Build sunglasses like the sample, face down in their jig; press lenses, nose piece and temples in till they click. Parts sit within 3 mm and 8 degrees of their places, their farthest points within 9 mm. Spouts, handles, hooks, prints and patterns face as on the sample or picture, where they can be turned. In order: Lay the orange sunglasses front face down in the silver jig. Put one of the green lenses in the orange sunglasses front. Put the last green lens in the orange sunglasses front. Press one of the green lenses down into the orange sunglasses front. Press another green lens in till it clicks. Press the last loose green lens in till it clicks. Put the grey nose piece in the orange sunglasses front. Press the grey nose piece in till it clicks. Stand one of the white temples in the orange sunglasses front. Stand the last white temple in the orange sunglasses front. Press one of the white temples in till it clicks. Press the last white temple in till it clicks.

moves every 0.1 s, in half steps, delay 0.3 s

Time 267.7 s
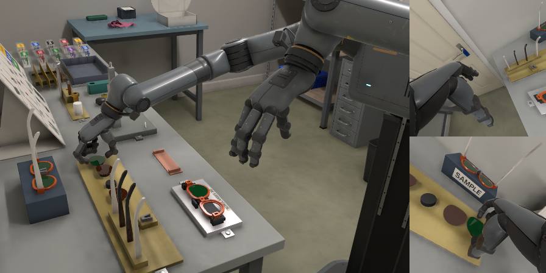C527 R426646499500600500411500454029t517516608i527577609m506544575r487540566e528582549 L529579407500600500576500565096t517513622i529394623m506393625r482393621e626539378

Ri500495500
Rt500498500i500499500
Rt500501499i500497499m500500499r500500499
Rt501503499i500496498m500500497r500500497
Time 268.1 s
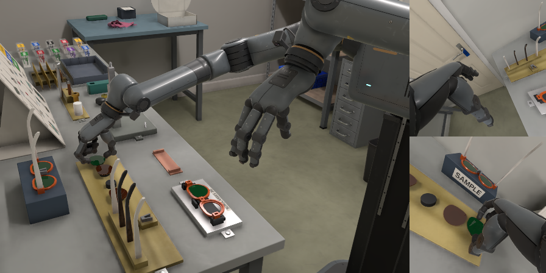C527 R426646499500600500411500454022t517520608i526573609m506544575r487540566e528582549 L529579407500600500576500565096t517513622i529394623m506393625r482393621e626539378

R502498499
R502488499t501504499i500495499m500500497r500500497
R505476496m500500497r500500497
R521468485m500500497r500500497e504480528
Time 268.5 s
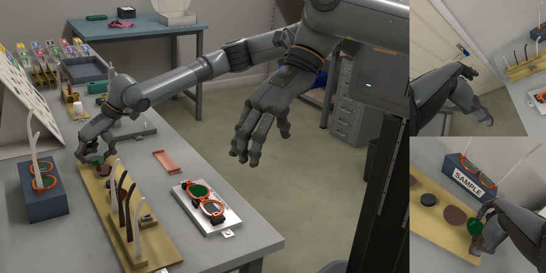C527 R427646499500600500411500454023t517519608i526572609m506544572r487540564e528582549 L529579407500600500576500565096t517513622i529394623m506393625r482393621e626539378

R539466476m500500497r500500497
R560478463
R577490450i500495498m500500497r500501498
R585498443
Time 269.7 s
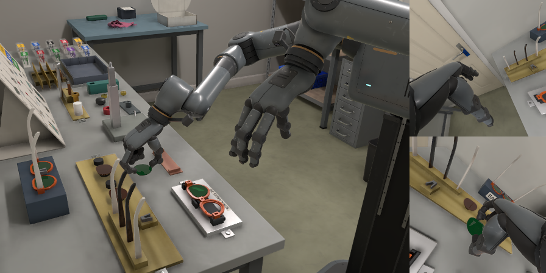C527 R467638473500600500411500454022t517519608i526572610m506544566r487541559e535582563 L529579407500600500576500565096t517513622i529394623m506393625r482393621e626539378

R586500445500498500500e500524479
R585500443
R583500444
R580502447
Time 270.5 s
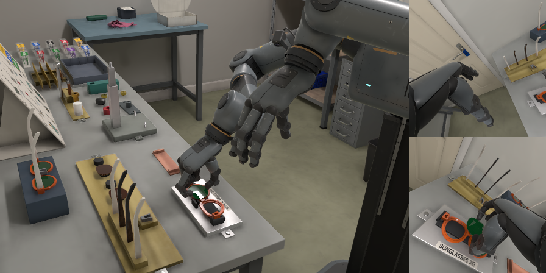C527 R504638450500600500412500453022t517519608i526572610m506544566r487541559e537595553 L529579407500600500576500565096t517513622i529394623m506393625r482393621e626539378

R503510497
R500508500e496496501
hold
hold
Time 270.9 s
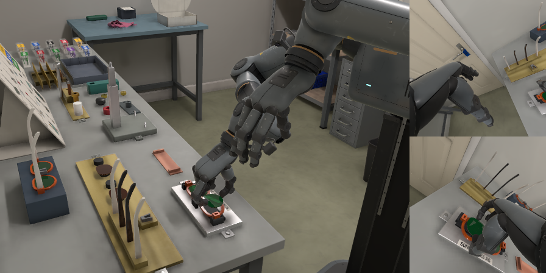C527 R509641447500600500412500453022t517519608i526572610m506544566r487541559e537598550 L529579407500600500576500565096t517513622i529394623m506393625r482393621e626539378

hold
R498508501499500502500
R498514501499502504500
R498514501
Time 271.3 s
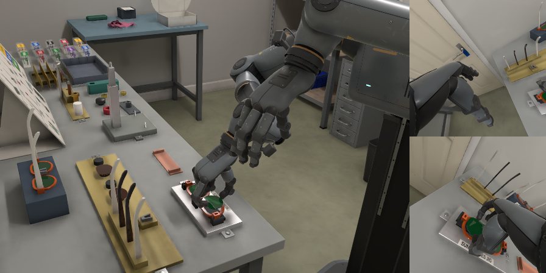C527 R509641447500600500412500453022t517519608i526572610m506544566r487541559e537597550 L529579407500600500576500565096t517513622i529394623m506393625r482393621e626539378

R498510499
hold
hold
hold
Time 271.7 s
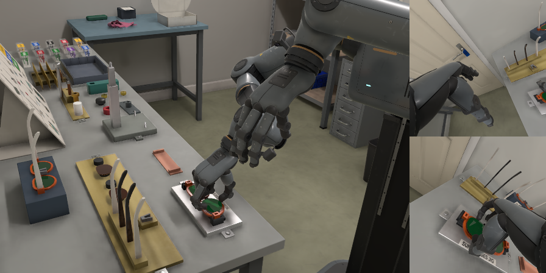C527 R508644447498600499411498454022t517519608i526572610m506544566r487541559e538598550 L529579407500600500576500565096t517513622i529394623m506393625r482393621e626539378

Rt500502499i500497499
Rt499500500i500499500
Rt500499500i500501500
Rt500498500i500502500
Rt500497500i500503500
Rt500496500i500505500m500500504r500499504
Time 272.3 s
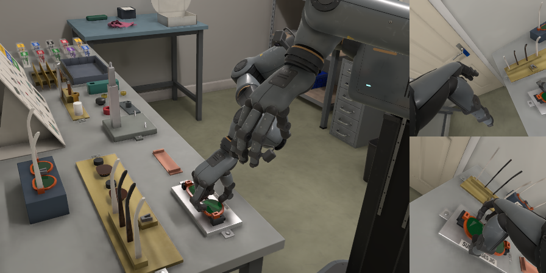C527 R508644446498600499411498454022t517519608i526572610m506544566r487541559e538598550 L529579407500600500576500565096t517513622i529394623m506393625r482393621e626539378

Rt500498500m500500506r500499506
Ri500503499m500500506
Rm500500505r500500504
hold
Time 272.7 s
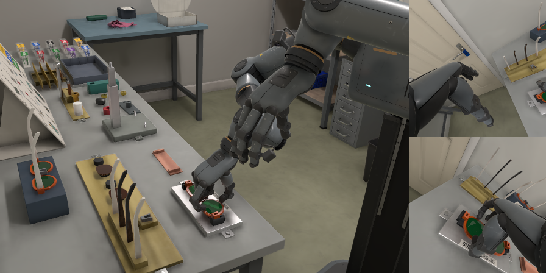C527 R508644446498600499411498454028t517515608i527576610m506544568r487540561e538598550 L529579407500600500576500565096t517513622i529394623m506393625r482393621e626539378

R502494499m500500502r500500502
R502480499
R500468500
R500464500
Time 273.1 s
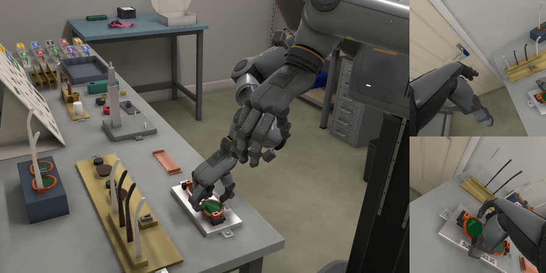C527 R508644447498600499411498454029t517515608i527578609m506544574r487540566e538598550 L529579407500600500576500565096t517513622i529394623m506393625r482393621e626539378

R500470500
R500478500
R500488500
hold
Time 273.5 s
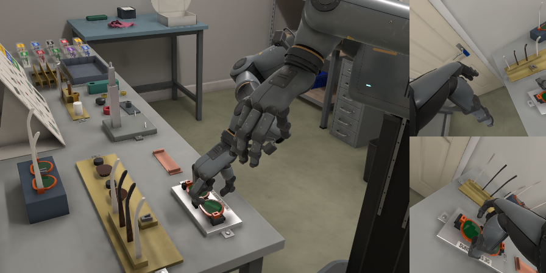C527 R508638446498600499411498454029t517515608i527578609m506544574r487540567e536596550 L529579407500600500576500565096t517513622i529394623m506393625r482393621e626539378

R500498500
hold
hold
hold
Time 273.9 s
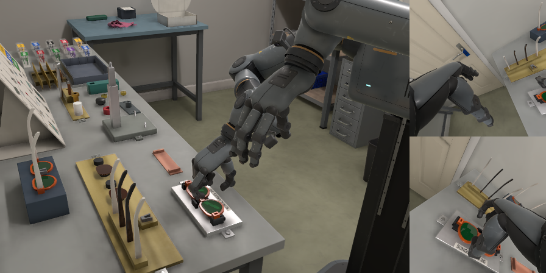C527 R508635446498600499411498454029t517515608i527578609m506544574r487540567e536596550 L529579407500600500576500565096t517513622i529394623m506393625r482393621e626539378

R513502509499500498500t500494506i500505507
R526506517501500498500t500490513i500511515
R532508524503500497500t500486514i501514514
R534508523503500495500t500483509i501515508
R534508523503500495500e509494522
R533510521503498495500
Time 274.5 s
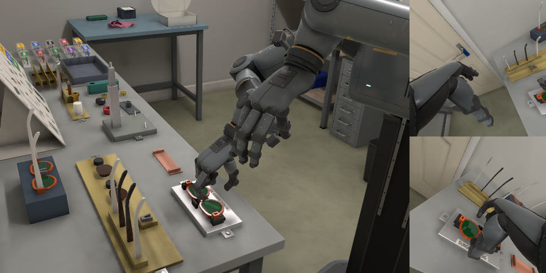C527 R511636448499600500411499454037t517510614i527584617m506544574r487540567e537596551 L529579406500600501576500565096t517513622i529394623m506393625r482393621e626539378

R526516517
R515522510
R508528506
R506530505
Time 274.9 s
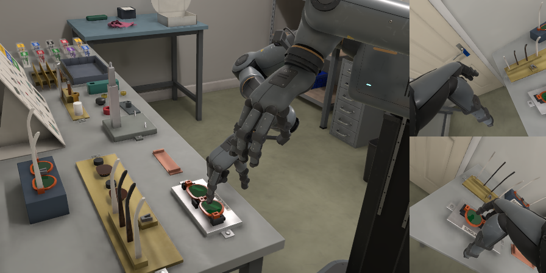C527 R519638454503600502412503453061t516493623i528599625m506544574r487540567e540596557 L529579407500600500576500565096t517513622i529394623m506393625r482393621e626539378

R506538507
R506544507
R501544504i499495501
R496540501
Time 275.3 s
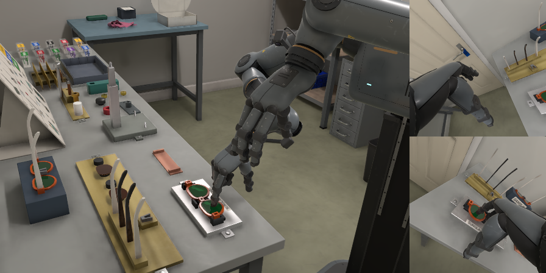C527 R520641455500600499412500453063t516493623i529602624m506544574r487540567e542597559 L529579407499600500576500565096t517513622i529394623m506393625r482393621e626538378

Ri499492502
R494536500i499491502
R494522500i499491502
R494504500i499491502
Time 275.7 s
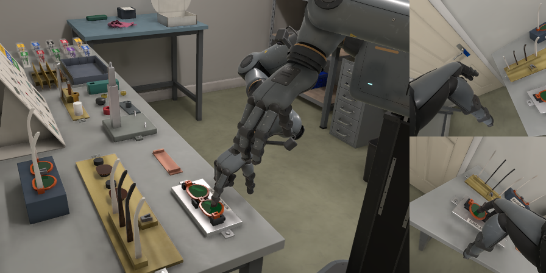C527 R521642455497600497412496453064t516493623i529603624m506544574r487540567e543597560 L530578407499600500576501565096t517513622i529394623m506393625r482393621e626539378

R494486500i499490502
R492470507i499491502e482480495
R483474532e490466524
R472490559i500503500
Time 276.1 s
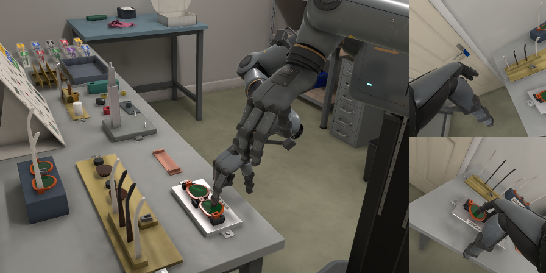C527 R520641455499600498412498453062t516493623i529601624m506544574r487540567e542597559 L529579407499600500576500565096t517513622i529394623m506393625r482393621e626539378

R466502569i500506499 L501498504
R466506562
R479514542
R491520519 L501502498
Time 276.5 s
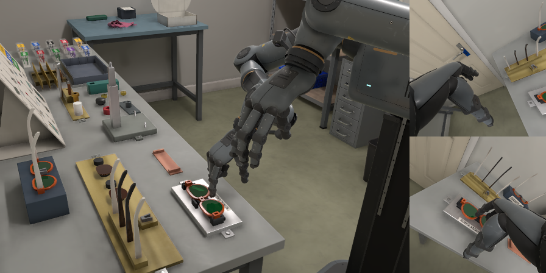C527 R515637463502600502412503453059t516493623i528594626m506544574r487540567e542588568 L529579406499600501576500565096t517513622i529394623m506393625r482393621e626539378

R500526508i500501500
R504530505
R506538507
R506544507
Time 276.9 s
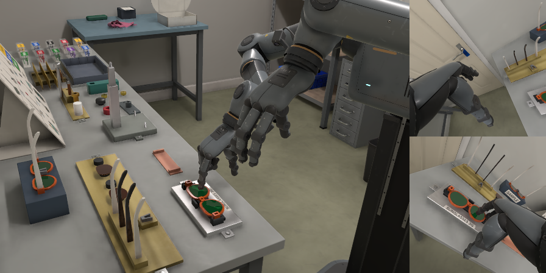C527 R511640471502600501412503453062t516493623i528599625m506544574r487540567e544585573 L529579407500600500576500565096t517513622i529394623m506393625r482393621e626539378

R502542506i500497501 L493504496
R497540503i499495501
R496538499i499493501
R494536500i499493501
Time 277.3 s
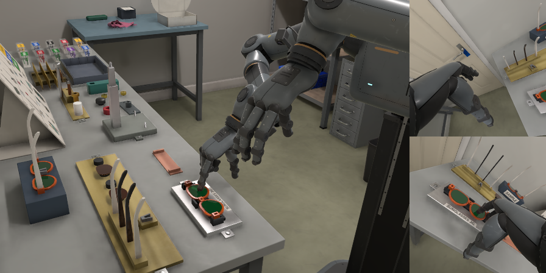C527 R512642472498600498412497453064t516493623i529603624m506544574r487540567e547586574 L530578407499600500576501565096t517513622i529394623m506393625r482393621e626539378

R496522499i499493501
R496504499i499493502 L492504494
R498484499
R498466499e479474494 L496500499
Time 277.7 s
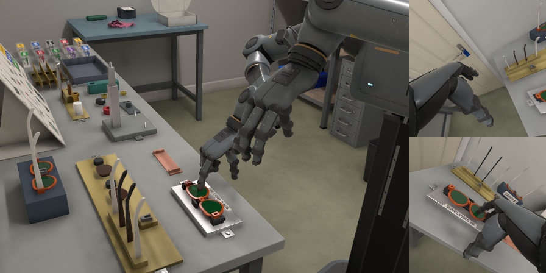C527 R512642471497600497412496453063t516493623i529601624m506544574r487540567e547587574 L530578407499600500576500565096t517513622i529394623m506393625r482393621e626539378

R499462498505500494500i500498501 L501498504
R502474499i500503499
R501488502i500504499
R498496501
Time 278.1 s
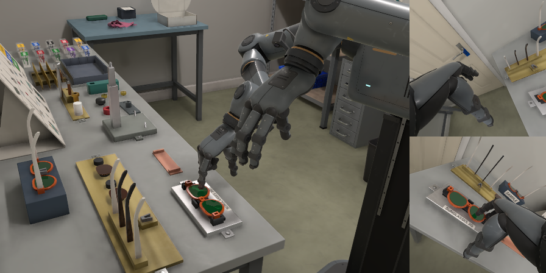C527 R511637471502600501412502453059t516493623i528595626m506544574r487540567e543583573 L528579406500600501576500565096t517513622i529394623m506393625r482393621e626539378

R500500500
hold
R502500499
hold
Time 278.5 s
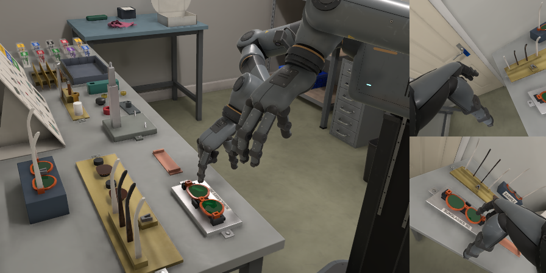C527 R511635471503600502412504453061t516493623i528598625m506544574r487540567e543582573 L529579407500600500576500565096t517513622i529394623m506393625r482393621e626539378

R501500498
R508502485
R516506468
R526510448
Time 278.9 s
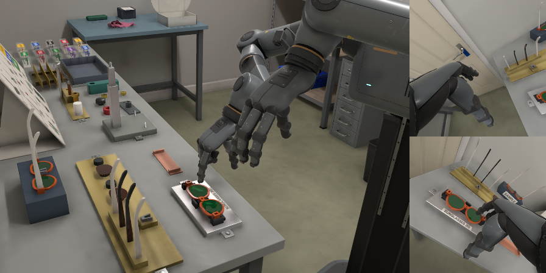C527 R511635471503600502412504453061t516493623i528598625m506544574r487540567e543582573 L529579407500600500576500565096t517513622i529394623m506393625r482393621e626539378

R534512438
R531512443498500501500
R526514455
R516520476
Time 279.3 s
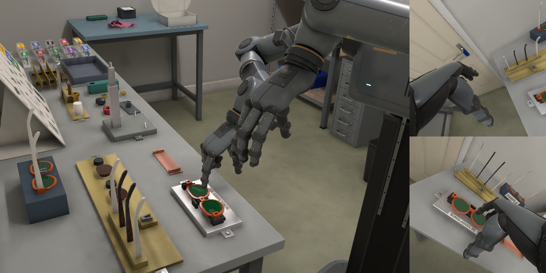C527 R515636465503600502412504453061t516493623i528598625m506544575r487540567e541588567 L529579407500600500576500565096t517513622i529394623m506393625r482393621e626539378

R507526494
R503530503e503502503
R506532507
R506540507
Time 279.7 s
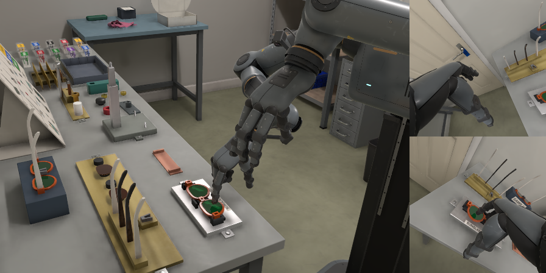C527 R520640455503600501412503453061t516493623i528598625m506544574r487540567e541596558 L529579407500600500576500565096t517513622i529394623m506393625r482393621e626539378

R504548507
R499546504i499495501
Ri499494502
R494540500i499492502
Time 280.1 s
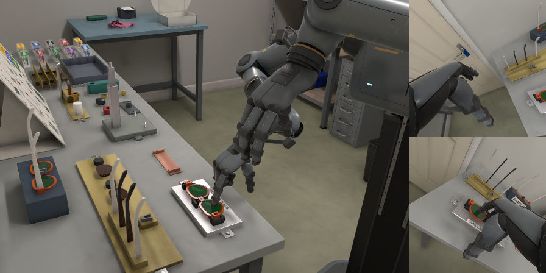C527 R521642455499600498411498454064t516493623i529603624m506544575r487540567e542597560 L530578407499600500576500565096t517513622i529394623m506393625r482393621e626539378

R494540500i499492502 L491506492
Ri499492502
Ri499492502
hold
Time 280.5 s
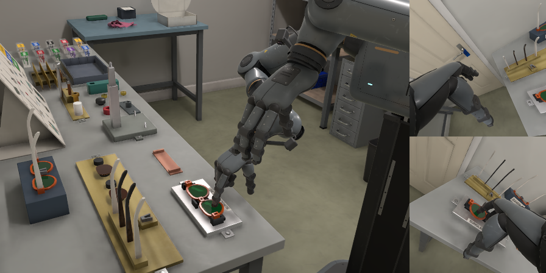C527 R521642455497600496411495454063t516493623i529602624m506544575r487540567e542597560 L530578407499600500576501565096t517513622i529394623m506393625r482393621e626539378

R497542503 L491504497
R497540503i499492502
R497526503
R496506501
R496484499
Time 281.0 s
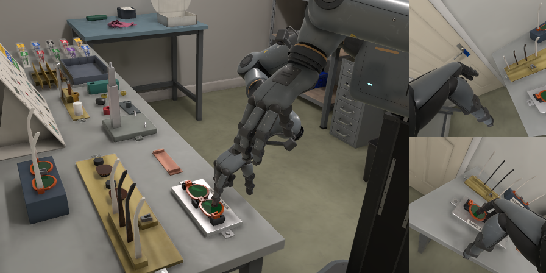C527 R521642455497600495411495454062t516493623i528600625m506544575r487540567e542597560 L530578407499600500576501565096t517513622i529394623m506393625r482393621e626539378

R498466499i499492501
R499462498
R501470502i500504499 L503498503
R501484502i501507499 L501500502
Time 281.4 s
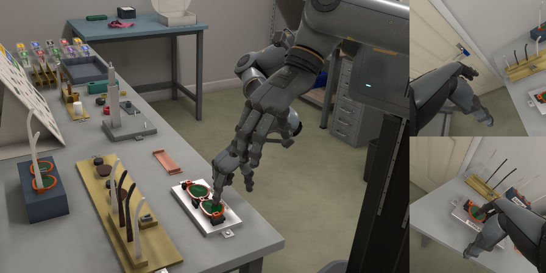C527 R520638454502600500412502453058t516493623i528593626m506544575r487540567e540596558 L528579406500600501576500565096t517513622i529394623m506393625r482393621e626539378

hold
hold
R499500498 L501500498
hold
